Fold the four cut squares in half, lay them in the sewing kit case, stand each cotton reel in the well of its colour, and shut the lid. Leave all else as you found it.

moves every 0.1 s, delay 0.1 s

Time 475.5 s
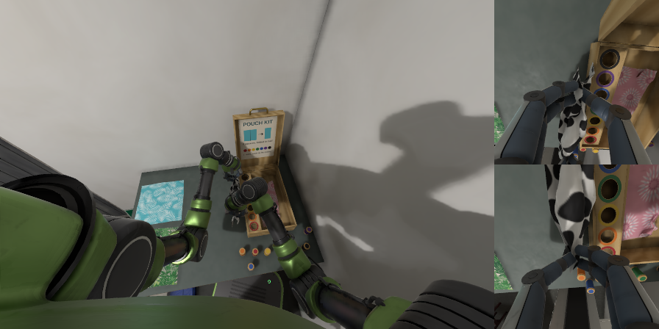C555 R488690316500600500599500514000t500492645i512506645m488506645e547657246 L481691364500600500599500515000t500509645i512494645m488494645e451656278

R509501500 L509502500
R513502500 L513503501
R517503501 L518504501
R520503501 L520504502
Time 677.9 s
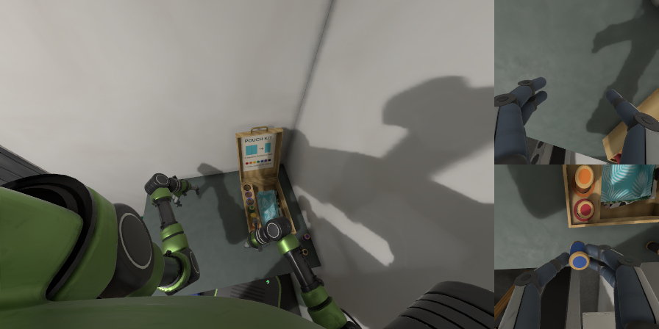C555 R510714290500600500598500520020t500483645i512520646m488520647e563656215 L420713346500600500583500556089t500553646i512447647m488448647e446658259

R498498548
R496499548
R495499548
R494499548
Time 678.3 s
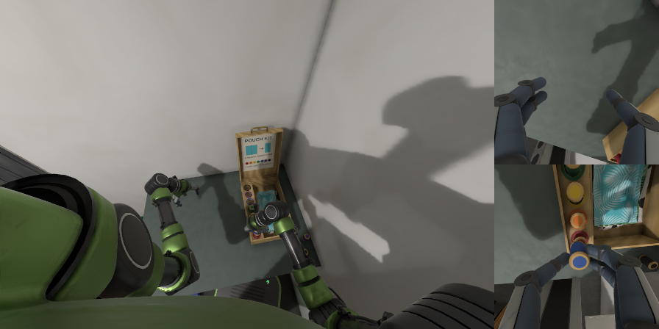C555 R509713306500600500599500517020t500483645i512520646m488520647e557658228 L420713346500600500583500556089t500553646i512447647m488448647e446658259

R494499547
R494499547
R494499548
R494498548
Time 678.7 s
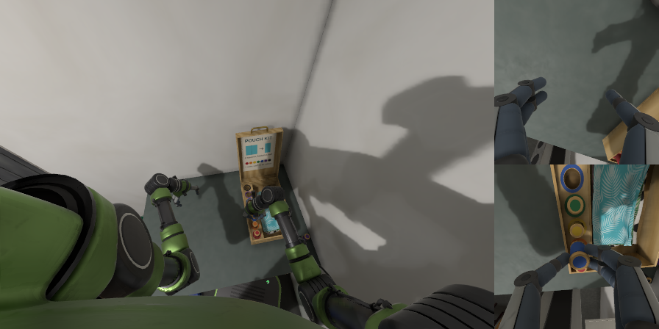C555 R508713320500600500599500517020t500483645i512520646m488520647e552658243 L420713345500600500583500556089t500553646i512447647m488448647e446658259

R493499547
R492502546
R492506544
R493513535
